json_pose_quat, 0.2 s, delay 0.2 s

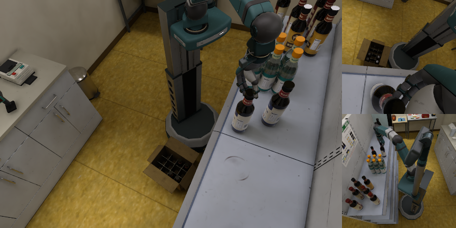R 632 -178 1489, 60 -6 -80, -80 8 -60, 34, tips 16 21 124, 22 72 125, 4 69 124. Base. Camera 900 -599 2104, -49 21 -85, 53 84 -10
{"arm": {"position": [0.632, -0.178, 1.489], "rotation": [0.212, -0.635, 0.705, -0.235], "gripper": 0.034, "thumb": [0.016, 0.021, 0.124], "index": [0.022, 0.072, 0.125], "middle": [0.004, 0.069, 0.124]}, "base": [0.000, 0.000, 0.000]}

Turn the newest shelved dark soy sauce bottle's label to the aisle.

{"arm": {"position": [0.633, -0.178, 1.488], "rotation": [0.213, -0.637, 0.702, -0.236], "gripper": 0.044, "thumb": [0.016, 0.016, 0.125], "index": [0.022, 0.077, 0.125], "middle": [0.004, 0.075, 0.124]}}
